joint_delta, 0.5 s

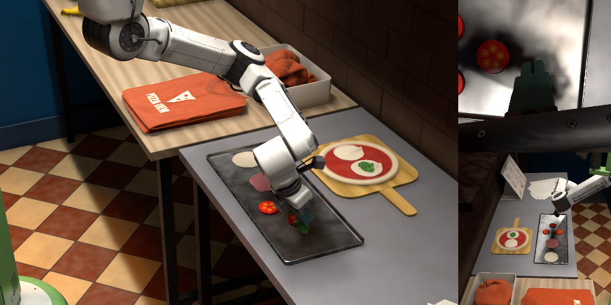R joints -42 64 107 110 -34 -93 71, 744 -69 69, 37 25 -89, 57 -82 0, 2. Torso joints 520. Base. Camera 566 -1520 1128, 0 86 -52, 100 -1 -1

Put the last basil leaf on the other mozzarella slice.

R358584527500469626625502 B500500500
